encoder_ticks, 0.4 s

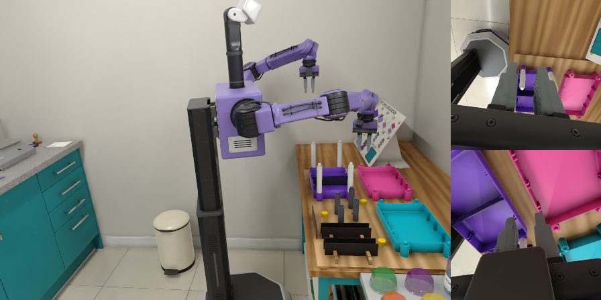R joints 97 6 73 62 -46 -95 19, 578 0 1016, -1 0 -100, 89 -46 -1, 25. L joints 134 72 69 106 -21 -136 -21, 440 360 1219, 0 0 -100, 96 -28 0, 25. Torso joints 836. Base. Camera -27 -1362 1550, 0 94 -33, 100 -4 -9
3157,2117,2874,2754,1521,968,2267,25,3569,2870,2836,3253,1812,502,1808,25,836,0,0,2048

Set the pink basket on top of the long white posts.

3020,2067,2878,2641,1398,1054,2017,25,3570,2871,2834,3254,1811,503,1807,25,836,0,0,2048
